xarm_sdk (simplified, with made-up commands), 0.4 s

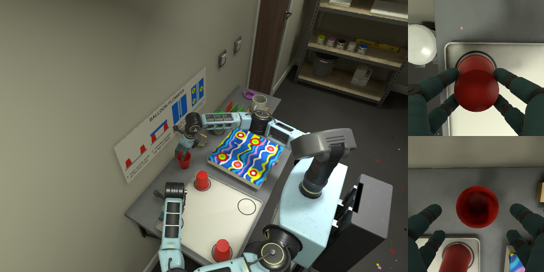R 627 -115 134, 26 1 -97, 0 -100 -1, 80, tips 19 -48 131, 19 48 131, -19 48 131, -19 -48 131. L 496 181 89, 17 -2 -98, 1 -100 2, 39, tips 19 28 131, 19 -27 131, -19 -27 131, -19 28 131. Base. Camera 104 553 1095, 37 -60 -71, -85 -52 -1
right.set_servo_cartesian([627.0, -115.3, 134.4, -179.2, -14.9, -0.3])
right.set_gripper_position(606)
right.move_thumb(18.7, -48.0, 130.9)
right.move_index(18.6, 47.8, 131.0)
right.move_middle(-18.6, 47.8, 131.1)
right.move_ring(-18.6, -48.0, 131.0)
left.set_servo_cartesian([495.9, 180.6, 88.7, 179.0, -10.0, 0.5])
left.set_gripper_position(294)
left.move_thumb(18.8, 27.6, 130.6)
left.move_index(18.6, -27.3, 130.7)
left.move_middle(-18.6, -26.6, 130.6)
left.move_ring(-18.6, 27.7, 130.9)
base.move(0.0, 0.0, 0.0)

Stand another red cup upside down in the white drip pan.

right.set_servo_cartesian([626.5, -114.7, 133.9, -180.0, -14.9, 0.0])
right.set_gripper_position(608)
right.move_thumb(18.7, -47.4, 130.8)
right.move_index(18.6, 47.7, 131.0)
right.move_ring(-18.6, -48.5, 131.0)
left.set_servo_cartesian([494.3, 180.4, 70.7, 179.6, -9.9, 0.2])
left.set_gripper_position(178)
left.move_thumb(18.7, 23.7, 130.0)
left.move_index(18.6, -19.6, 129.3)
left.move_middle(-18.6, -19.3, 129.1)
left.move_ring(-18.6, 19.6, 129.5)
base.move(0.0, -0.1, 0.0)
